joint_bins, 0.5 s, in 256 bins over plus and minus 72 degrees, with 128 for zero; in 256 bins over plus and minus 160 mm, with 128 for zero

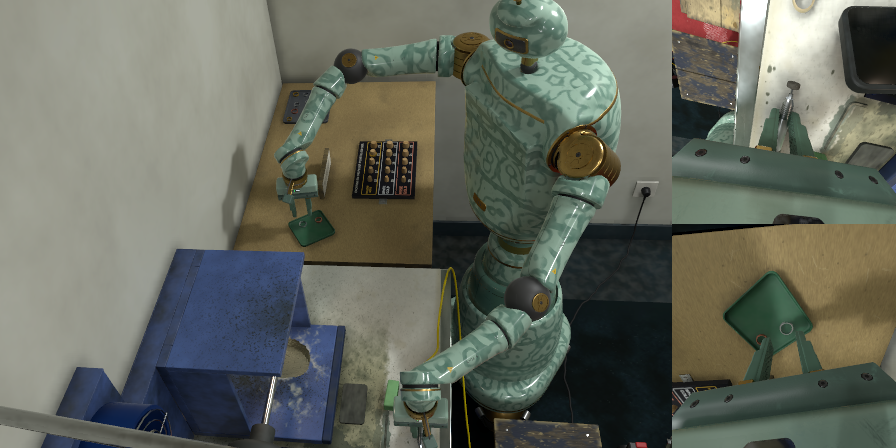R joints 97 29 -127 66 -91 68 -58, 565 -272 60, 0 0 -100, 94 -34 0, 32. L joints 54 30 -23 40 71 -106 -94, 556 448 14, -1 -1 -100, 88 -47 0, 15. Torso joints 382. Base. Camera 851 1018 1358, -20 -67 -72, -92 38 -10

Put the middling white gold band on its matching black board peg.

128 128 128 128 128 128 128 75 128 128 128 129 127 128 128 74 128 128 128 128
